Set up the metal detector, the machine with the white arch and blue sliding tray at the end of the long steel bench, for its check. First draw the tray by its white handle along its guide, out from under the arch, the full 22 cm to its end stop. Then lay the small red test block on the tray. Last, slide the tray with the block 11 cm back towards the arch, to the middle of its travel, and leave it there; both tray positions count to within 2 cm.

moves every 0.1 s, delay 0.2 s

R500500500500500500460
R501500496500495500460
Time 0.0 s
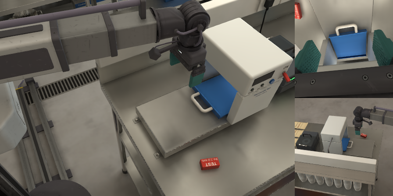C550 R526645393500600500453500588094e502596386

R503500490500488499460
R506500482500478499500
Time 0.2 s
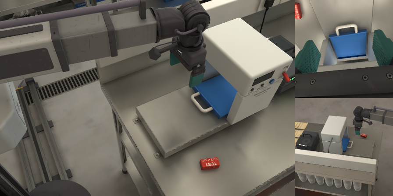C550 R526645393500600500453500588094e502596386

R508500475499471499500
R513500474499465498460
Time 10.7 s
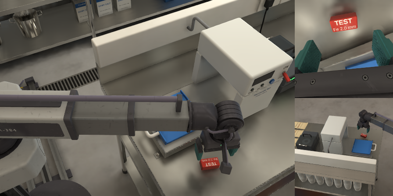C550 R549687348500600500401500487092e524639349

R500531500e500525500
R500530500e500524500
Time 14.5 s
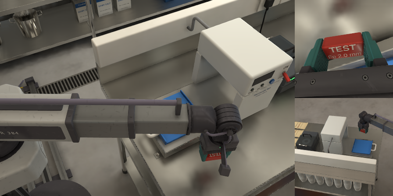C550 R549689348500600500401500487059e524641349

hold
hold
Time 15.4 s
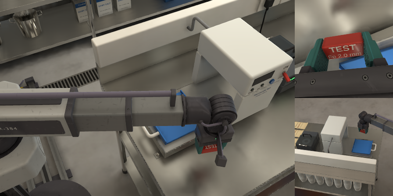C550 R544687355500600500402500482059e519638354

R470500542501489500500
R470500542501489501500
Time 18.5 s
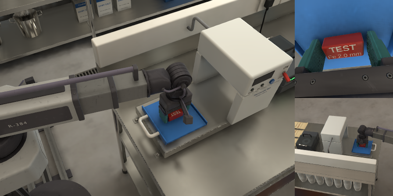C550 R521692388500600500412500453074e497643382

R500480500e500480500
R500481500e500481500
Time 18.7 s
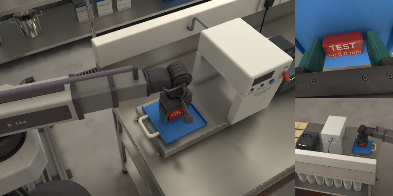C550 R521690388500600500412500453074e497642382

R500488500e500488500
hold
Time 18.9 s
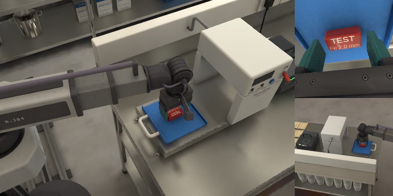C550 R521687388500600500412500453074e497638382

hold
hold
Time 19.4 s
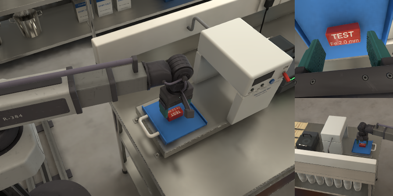C550 R521684388500600500412500453074e497635382

R467500482500500500460
R460500478
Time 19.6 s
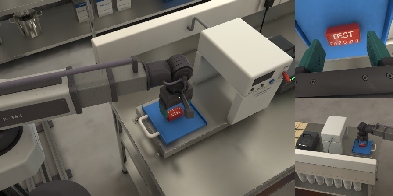C550 R521684388500600500412500453074e496635381

R457500476500500500463
R459500477
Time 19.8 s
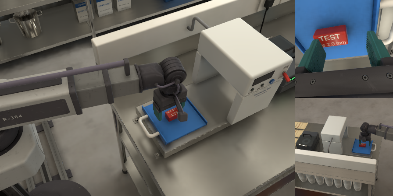C550 R514684385500600500412500453069e490635378

R467500482
R477501488
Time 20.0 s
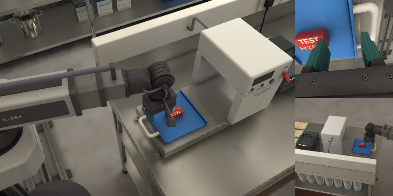C550 R505684380500600500412500453051e481635374

R488501494
R496500498
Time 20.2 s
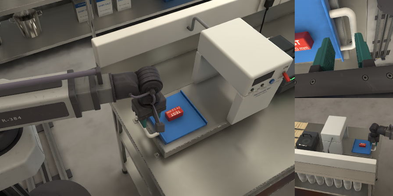C550 R498684376500600500412501453033e473635370

hold
hold
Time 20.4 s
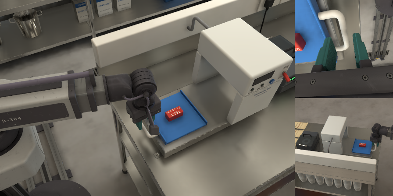C550 R495684374500600500412501453032e470636369

hold
hold
hold
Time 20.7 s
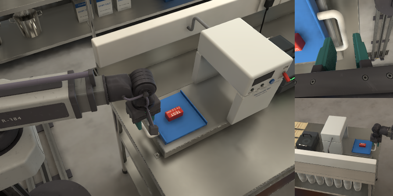C550 R495684374500600500412500453032e470635369

R500503500
R500509500e500509500
R500518500e500517500
R500523500e500523500
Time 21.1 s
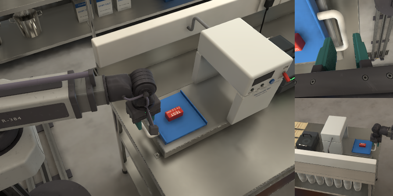C550 R495684374500600500412500453032e470636369

R500523500e500523500
R500517500e500517500
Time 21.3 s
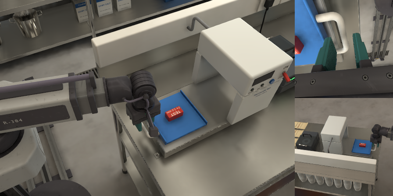C550 R495686374500600500412500453032e470639369

hold
hold
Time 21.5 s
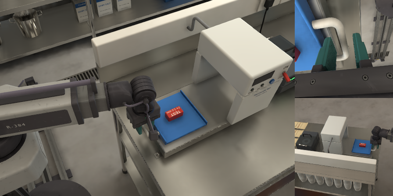C550 R495692374500600500412500453032e470644369

hold
hold
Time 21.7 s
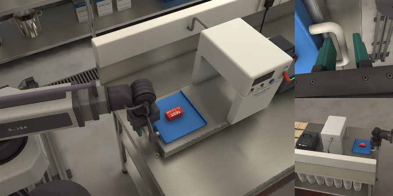C550 R495695374500600500412500453032e470646369

R500500500500500500468
hold
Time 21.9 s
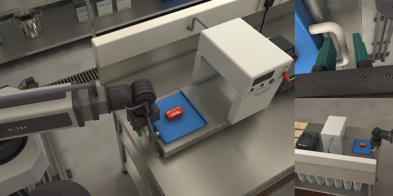C550 R495694374500600500412500453032e470646369

hold
hold
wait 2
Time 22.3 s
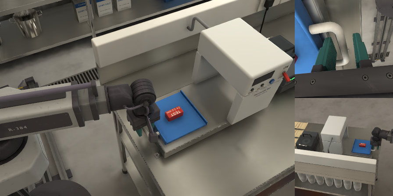C550 R495694374500600500412500453030e470646369

hold
hold
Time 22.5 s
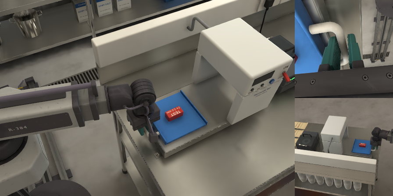C550 R495694374500600500412500453017e470646369

hold
R504500502
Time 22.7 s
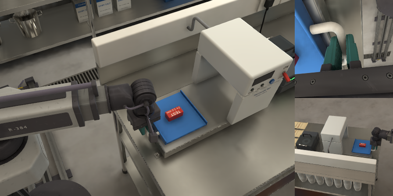C550 R495694375500600500411500454012e470646369

R513500507
R525500513
R535500519
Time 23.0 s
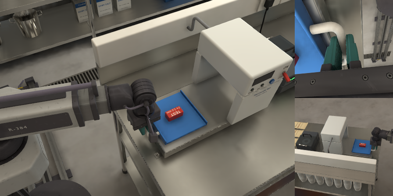C550 R495694375500600500411500455012e471646369

R540500521
R541500522
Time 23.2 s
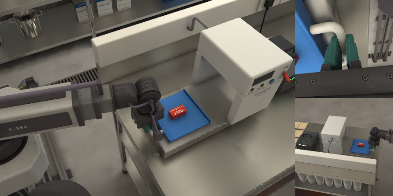C550 R500694377500600500411500455012e475646371

R534500518
R527500514500498500520
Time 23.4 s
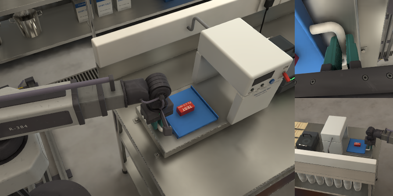C550 R508694381500600500411500455012e483646375

R516500508
hold
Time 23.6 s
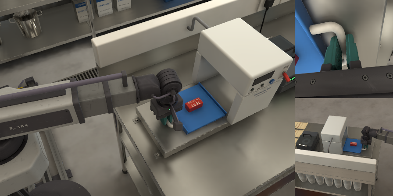C550 R513694384500600500411500455012e491646379

hold
hold
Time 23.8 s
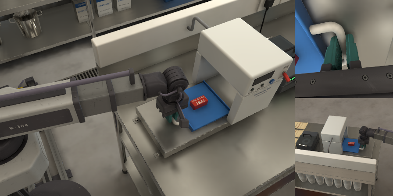C550 R519694387500600500411500455012e495646381

hold
hold
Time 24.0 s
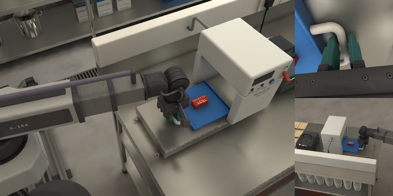C550 R519694387500600500411500454023e495646381

hold
hold
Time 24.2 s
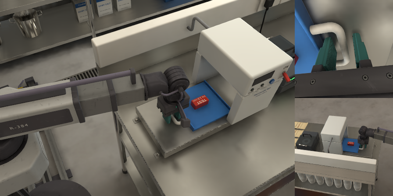C550 R519694387500600500412500453032e495646381

R500495501e500495500
R500486500e500486500
R500477500e500479500
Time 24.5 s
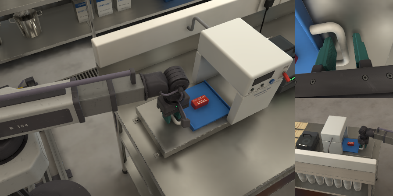C550 R519694387500600500412500453032e495646381

R500472500e500475500
R500472500e500475500
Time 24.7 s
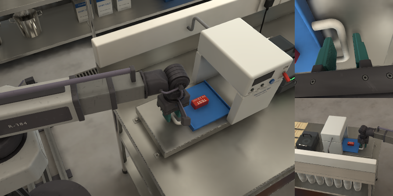C550 R519691387500600500412500453032e495643381

R500474500e500476500
R500480500e500480500
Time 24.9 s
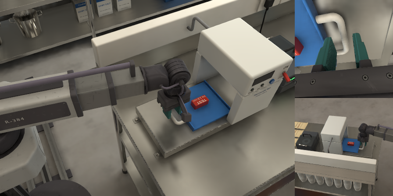C550 R519687387500600500412500453032e495638381

hold
hold
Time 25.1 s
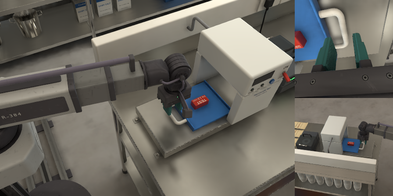C550 R519681387500600500412500453032e495633381

hold
hold
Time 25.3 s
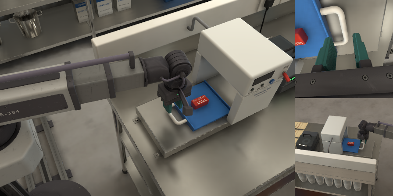C550 R519679387500600500412500453032e495631381

R499500499500500500540
R491500495500500500540
R482500490500500500540
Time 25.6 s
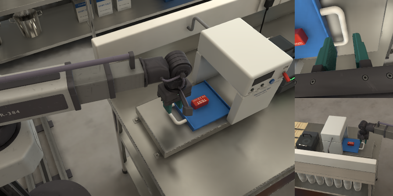C550 R519680387500600500412500453032e495631381

R471500485500500500540
R466500482500500500540
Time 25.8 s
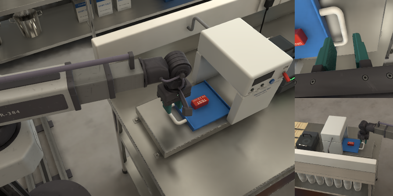C550 R519680387500600500412500453032e494631380

R469500483500500500540
R478500488500500500533
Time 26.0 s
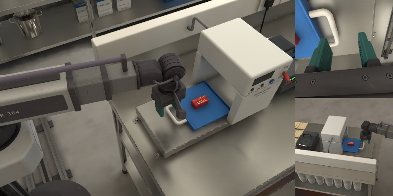C550 R513680384500600500412500453052e489631378

R489500494
R496500498
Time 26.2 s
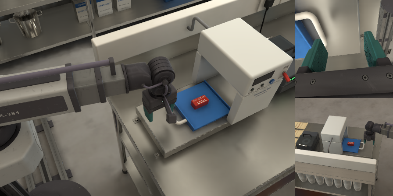C550 R506680380500600500412500453070e482631374

hold
hold
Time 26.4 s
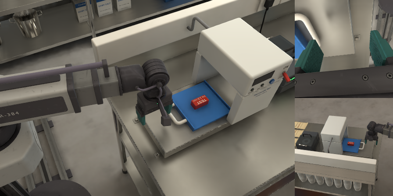C550 R503680379500600500412500453088e479631373

hold
hold
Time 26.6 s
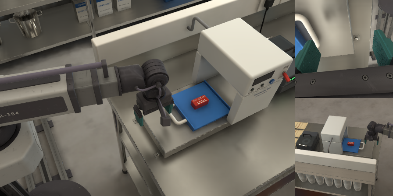C550 R503680379500600500412500453094e478631373

hold
hold
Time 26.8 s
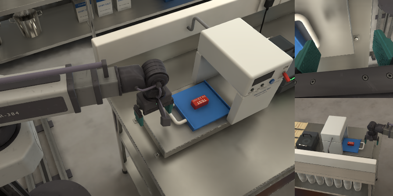C550 R503680379500600500412500453094e479631373

hold
hold
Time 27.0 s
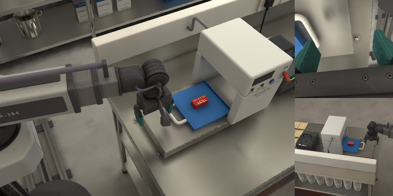C550 R503680379500600500412500453094e479631373

hold
hold
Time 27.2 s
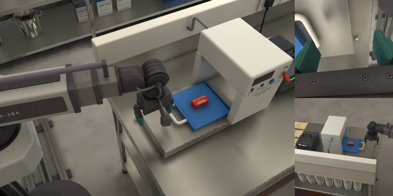C550 R503680379500600500412500453094e479631373

done
